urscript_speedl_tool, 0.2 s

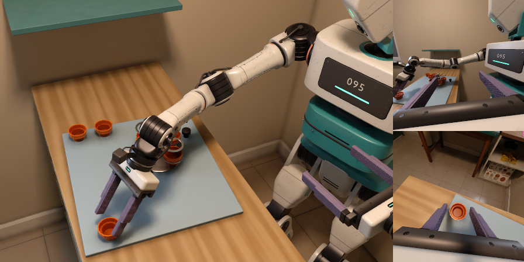R -170 828 604, -43 83 -35, -63 0 77, 70. L 331 618 613, -49 7 87, 86 -14 49, 128. Camera 901, 4 66 75, 100 -5 0

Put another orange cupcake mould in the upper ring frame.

speedl(in_tool([-0.022, 0.004, 0.023, 0.00, 0.00, 0.00]), a=5) # right
rq_move(116) # right
speedl(in_tool([0.000, 0.000, 0.000, 0.00, 0.00, 0.00]), a=5) # left
rq_move(0) # left
